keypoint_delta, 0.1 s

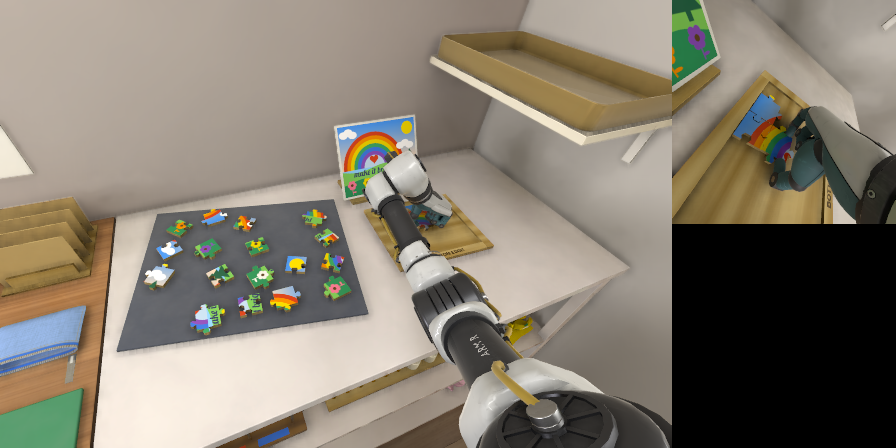R 262 574 623, 0 100 0, 95 0 32, 24, tips 17 20 107, 17 73 108, 6 45 62, -10 43 56, -22 42 51. Base. Head -35 38. Camera 579, 4 68 73, 100 -5 0

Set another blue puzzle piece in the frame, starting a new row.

R500499500496501500504501503t499496500i500504500m500500500r500499500l500500500 B500500500
